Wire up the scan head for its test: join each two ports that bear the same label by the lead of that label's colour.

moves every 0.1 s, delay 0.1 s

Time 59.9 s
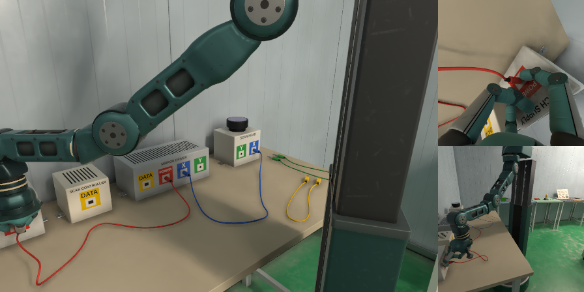C519 R378612414465585540444447564037t500529606i524514648m479512646e453543399

Ri497498503m503498504
Rm502499502
hold
Rm500500501
hold
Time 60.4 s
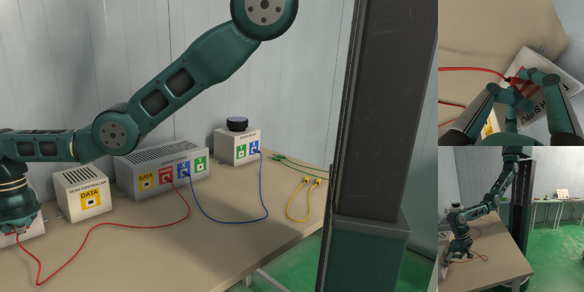C519 R378612414465585539444447564035t500529606i521512652m479512652e453543398

hold
R504487496
R510473493500501500500
R520470500501502502500
R530472510502504504500
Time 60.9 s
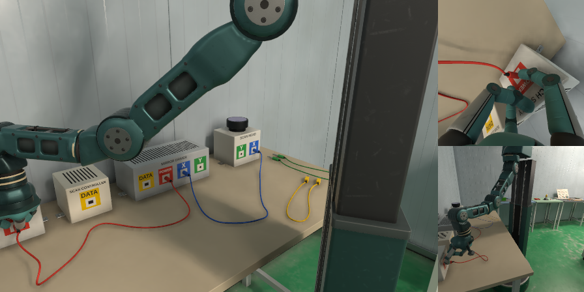C519 R381604413465585540445447564035t500529606i521512652m479512652e459549398

R539482521504506507500
R545494530505506511500
R549500535505506511500
R549501536505506508500
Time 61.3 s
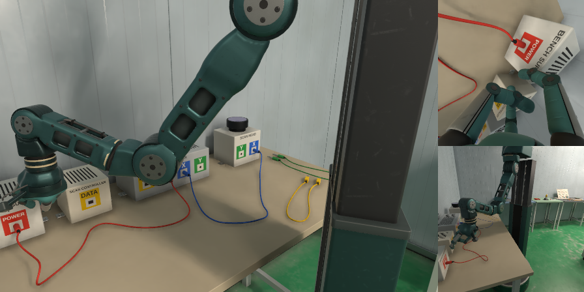C519 R395598421459579546455439565035t500529606i521512652m479512652e474561399

R547501534505506506500
R546502534505505504500
R547501534504505502500
R547501534503505501500
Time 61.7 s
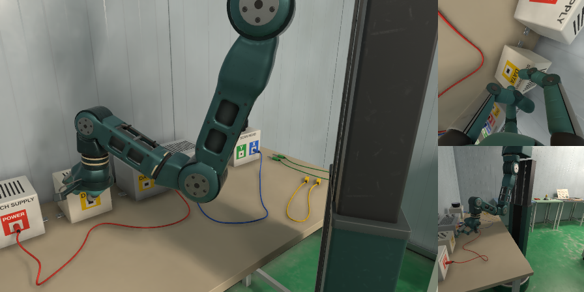C519 R416598437455571554467431564035t500529606i521512652m479512652e495570401

R546501534503505500500
R545500533504505500500
R538500528503504499500
R528500521502503499500
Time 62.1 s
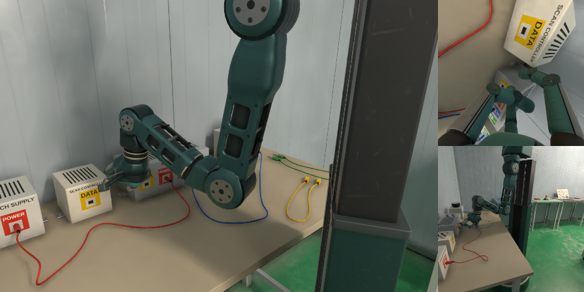C519 R438598454459568561473427563035t500529606i521512652m479512652e510573400

R515500511
R505501504
hold
R500500500
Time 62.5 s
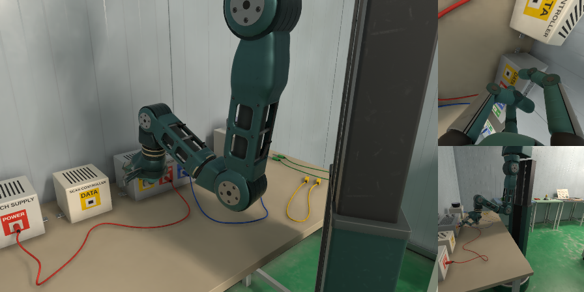C519 R444598458460567562473427562035t500529606i521512652m479512652e512574399

B500500499
B496500494
B487500483
B475501470
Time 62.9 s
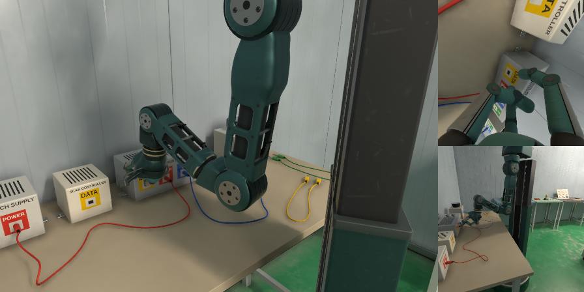C519 R446598459461568563474427563035t500529606i521512652m479512652e513574399

B465501458
R505498499 B456502449
B449503439
R502499500501500500500 B444503432
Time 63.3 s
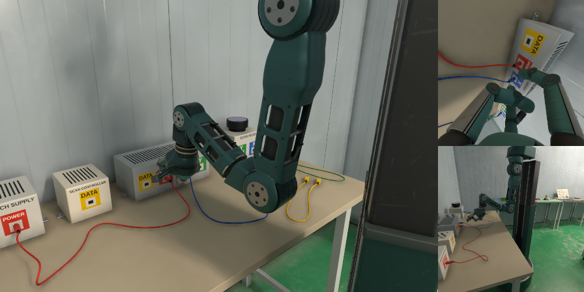C519 R478598466472568568485427566035t500529606i521512652m479512652e534574396

B442504429
B440504427
B441504429
B445503433
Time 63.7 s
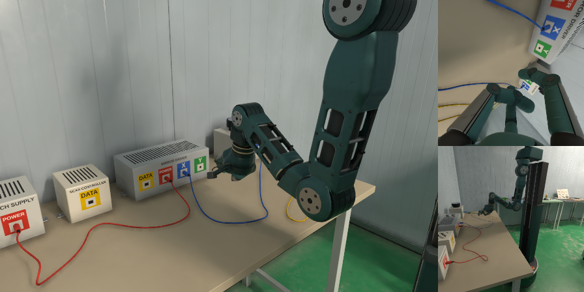C519 R515598468486567573498426567035t500529606i521512652m479512652e553574389

B450503439
B457502447
R497501501 B466502458
R497501501 B476501470
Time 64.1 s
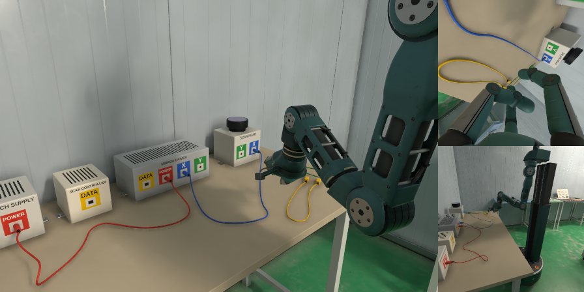C519 R550598462499567574510426567035t500529606i521512652m479512652e574574377

B487501485
R497501501 B499501492
B511501483
B522500464
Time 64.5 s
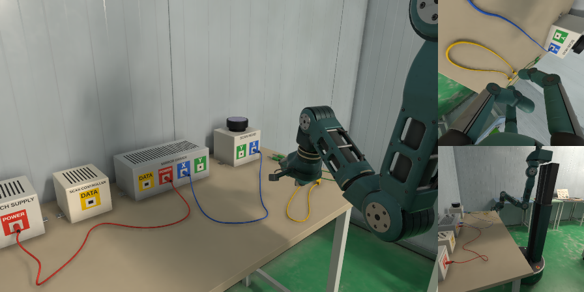C519 R557598460502567574513426566035t500529606i521512652m479512652e579574373

R499502503 B532499445
B539498435
R501501503 B541498433
B538498437
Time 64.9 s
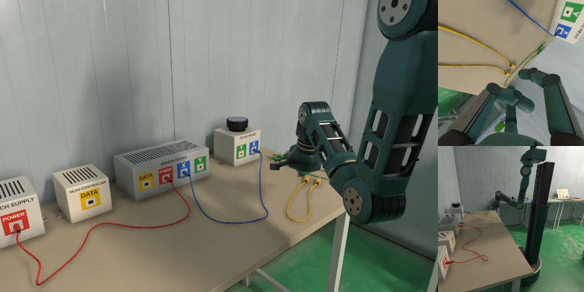C519 R565598477514567573523426563035t500529606i521512652m479512652e575574385

B532498446
B522499461
B510499481
R500498497
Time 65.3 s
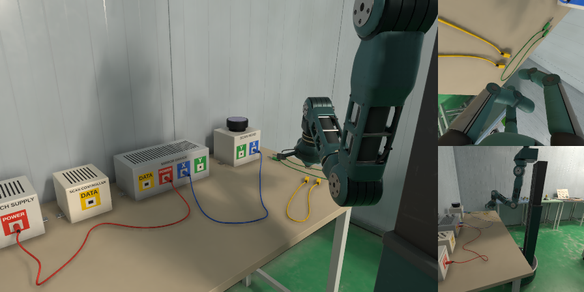C519 R577599491524567570532426560035t500529606i521512652m479512652e573574400

hold
R499499498
hold
hold
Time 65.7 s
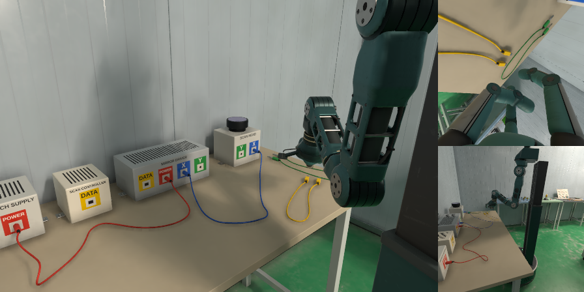C519 R577598490524567570531426560035t500529606i521512652m479512652e573574400

hold
hold
hold
hold
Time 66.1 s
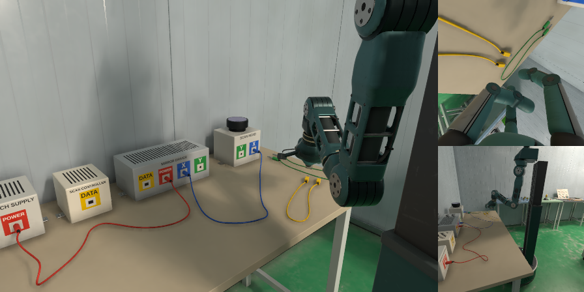C519 R576598490524567570531426560035t500529606i521512652m479512652e573574400

R502504514498500500500 B500500500
R503509528495500500500
R504518532491500501500
R504524528489500501500
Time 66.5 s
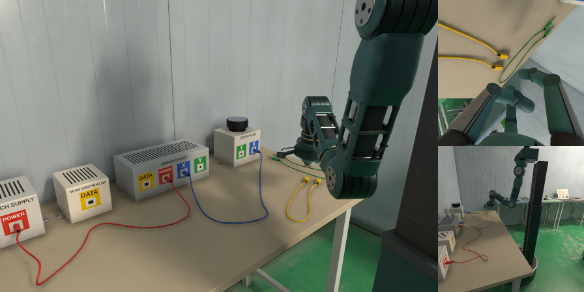C519 R577601498524570567531429563035t500529606i521512652m479512652e572573407

R502522520490500501500
R501515511492500501500
R501507504
hold
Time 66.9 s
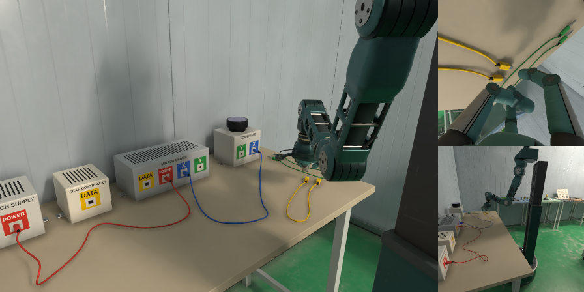C519 R578610505523579556532439572035t500529606i521512652m479512652e572569420

R500500500
hold
hold
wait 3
R500511500498499500500
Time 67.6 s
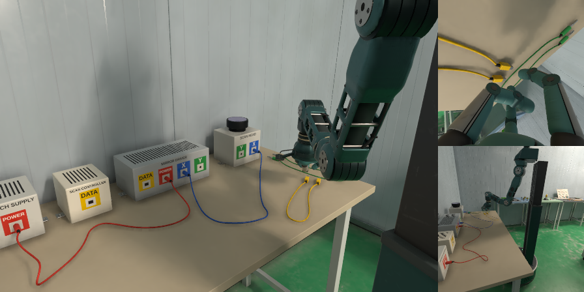C519 R578610505523579556532439572035t500529606i521512652m479512652e573569421

R500522500496499500500
R500525501497499500500
R499523500498499500500
R500516500
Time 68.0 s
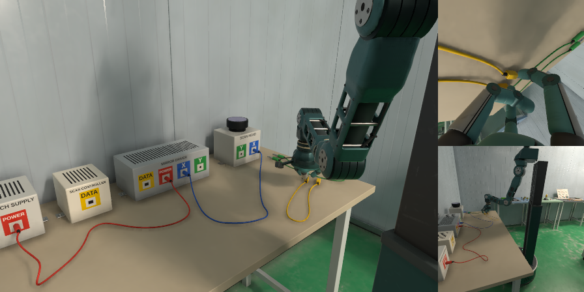C519 R578620505522582553531442576035t500529606i521512652m479512652e573568422

R500509500
hold
hold
hold
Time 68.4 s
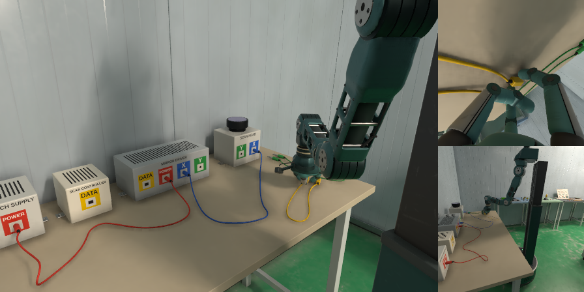C519 R578622505522582553531442576035t500529606i521512652m479512652e573568422

Ri491495500m508495500
Ri482489491m518489491
Ri480489489m520489489
Ri481489487m519489487
Ri481489487m519489487
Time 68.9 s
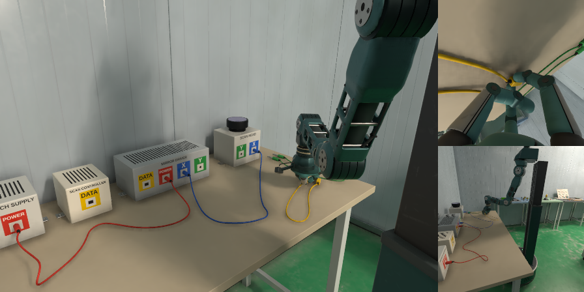C519 R578622505522582553531443576021t500529606i512507649m488507649e573568422

Ri481489487m519489487
hold
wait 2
Rt500500499
hold
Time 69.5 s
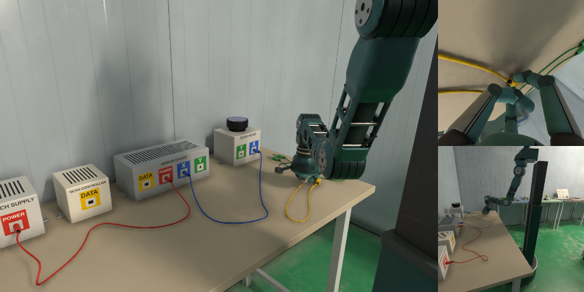C519 R578622505522582553531443576021t500529606i512507649m488507649e573568422

hold
R500485500
R499468499501500500500
R493455494509497500500
R485452486516495499500
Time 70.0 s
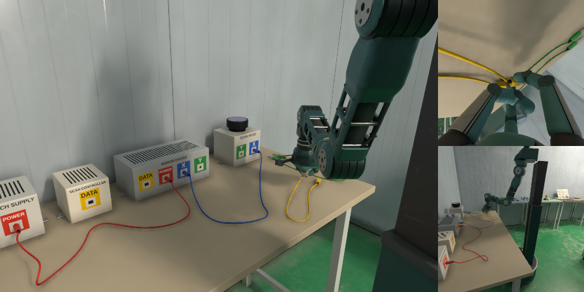C519 R577613505522581555531441574021t500529605i512507649m488507649e573568422

R473462474515493499500
R462476466511492500500
R456489463507491501500
R454498463503490502500
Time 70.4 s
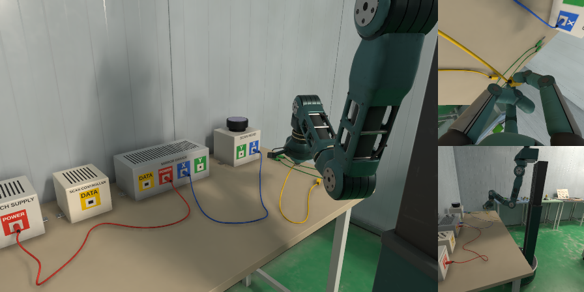C519 R564598493515568572523427564021t500529606i512507649m488507649e571573406

R454501462500489502500
R455501461500489502500
R455500461500488502500
R454500461499488502500
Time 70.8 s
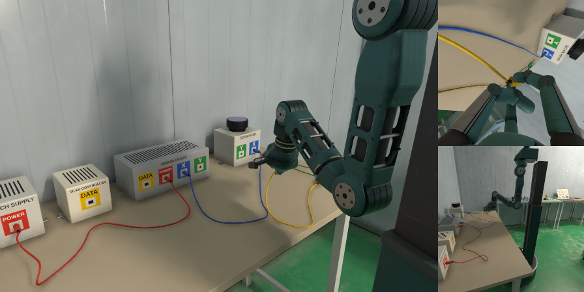C519 R544598476502567574515427566021t500529605i512507649m488507649e573574393

R454501462498488502500
R454501462498487502500
R454500462498487502500
R454500462498487502500
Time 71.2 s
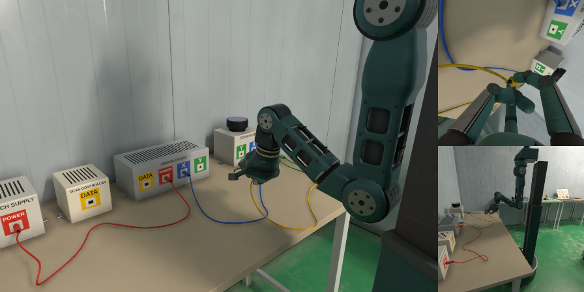C519 R523598459487568572504428569021t500529605i512507649m488507649e576574389

R453501462498488502500
R452501462498488501500
R453500462498488501500
R453500463498488501500
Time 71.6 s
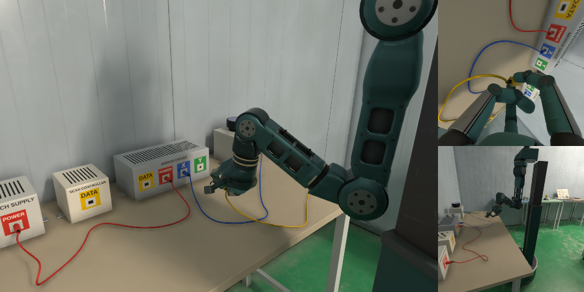C519 R503598442473569567492429570021t500529605i512507649m488507649e573574392

R452500463498489501500
R452500462498490500500
R453500462498491499500
R453500462498491498500
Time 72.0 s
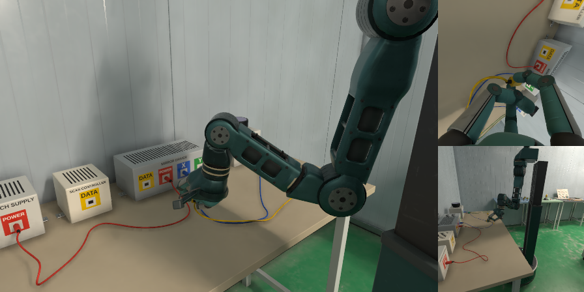C519 R480598423463571560480431570021t500529605i512507649m488507649e557572394

R453499462498491496500
R455499464498492495500
R463499470498495496500
R474499479498497497500
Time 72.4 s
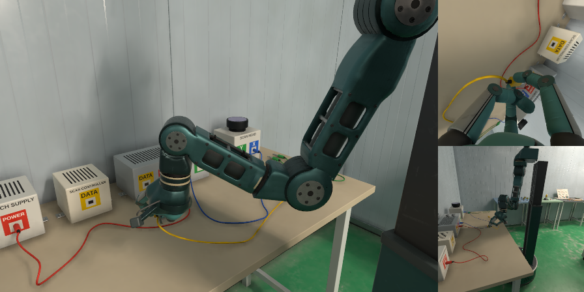C519 R462598408461574554469434568021t500529606i512507649m488507649e543568391

R487499489498498498500
hold
hold
hold
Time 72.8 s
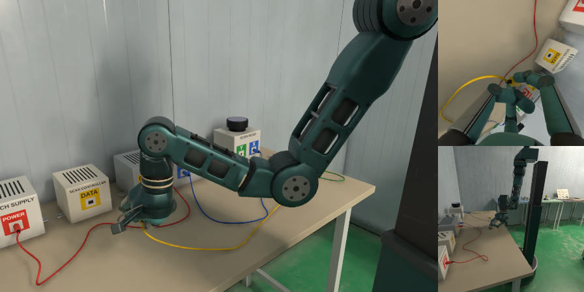C519 R457598404462576552466436569021t500529605i512507649m488507649e535565390

R500500500500499500500
B501500500
B507500503
B519500508
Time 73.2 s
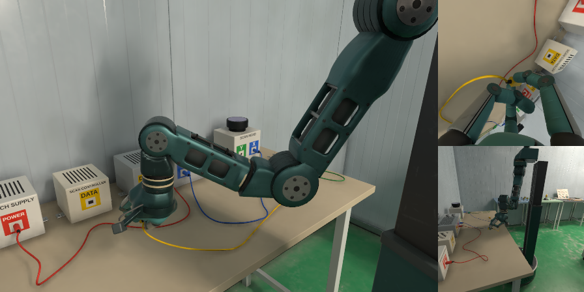C519 R457598404462576552465436568021t500529605i512507649m488507649e535565391

B532500513
B544501518
B553501522
B559501523
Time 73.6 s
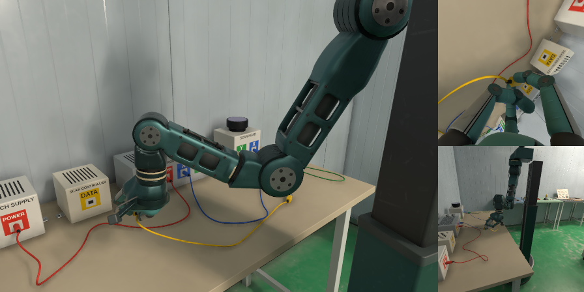C519 R450598412459576550463436567021t500529605i512507649m488507649e530565400

B561501523
B560501524
B556501523
B549501520
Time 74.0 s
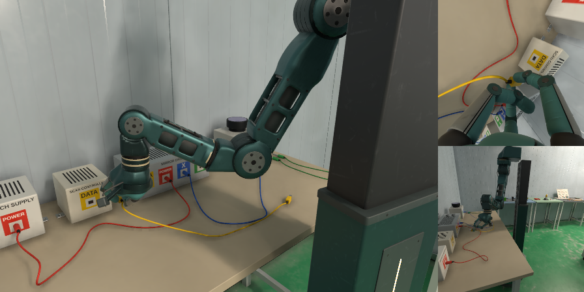C519 R435598430456576547457436564021t500529605i512507649m488507649e515565425

B539501515
B527501510
B514500505
hold
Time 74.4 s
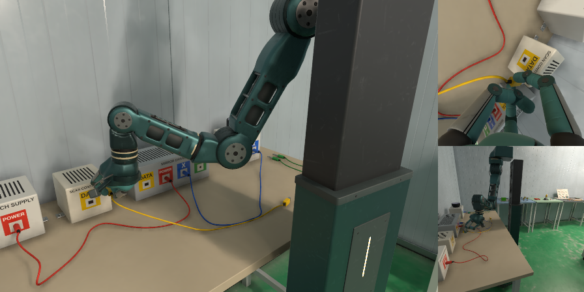C519 R428598437454577545455436563021t500529606i512507649m488507649e508565434

hold
R501499499
hold
hold
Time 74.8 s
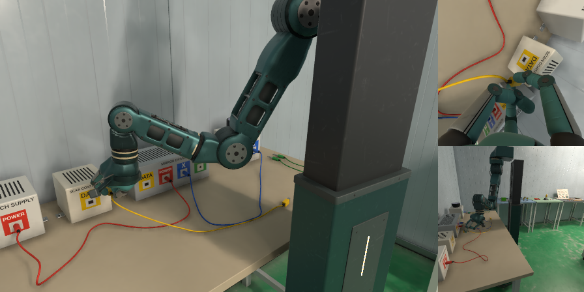C519 R429598435454576545455436562021t500529605i512507649m488507649e508565434

hold
hold
hold
hold
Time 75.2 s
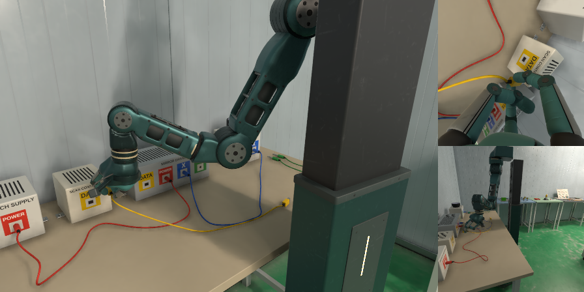C519 R429598436454576545455436562021t500529605i512507649m488507649e508565434

R500500500499500501500
R499498500495500505500
R498496500490499511500
R497496500485498517500
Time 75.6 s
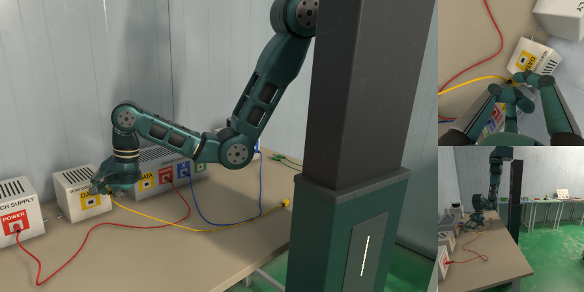C519 R428597436450576541458437566021t500529605i512507649m488507649e509566435

R497496500482498521500
R497498499480498522500
R496501499480498522500
R496504499480498522500
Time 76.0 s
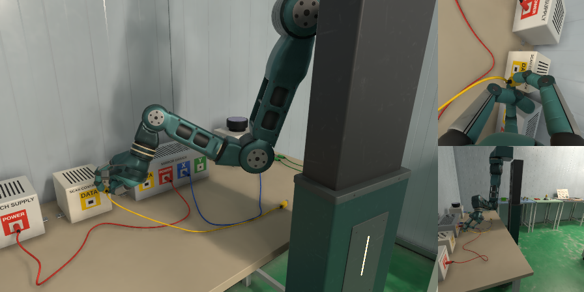C519 R426596435425564516476450583021t500529605i512507649m488507649e527572442

R496505499480498522500
R497506499480498522500
R498507499480498522500
R498508499480499523500
